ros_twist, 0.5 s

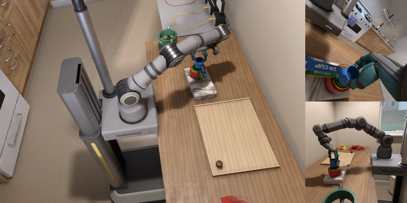R 446 246 153, 2 -1 -100, -89 45 -2, 40, tips 12 12 104, 18 65 106, 3 65 105. Base. Camera 187 -777 1131, -2 62 -78, 99 -10 -10

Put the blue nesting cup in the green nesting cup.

twist: {linear: {x: 0.000, y: 0.002, z: -0.002}, angular: {x: 0.00, y: 0.00, z: 0.02}}
gripper: {position: 0.026}
thumb: {thumb_x: 0.001, thumb_y: -0.013, thumb_z: 0.002}
index: {index_x: 0.000, index_y: 0.008, index_z: 0.001}
middle: {middle_x: 0.001, middle_y: 0.004, middle_z: 0.001}
cmd_vel: {linear: {x: 0.000, y: 0.000}, angular: {z: 0.000}}
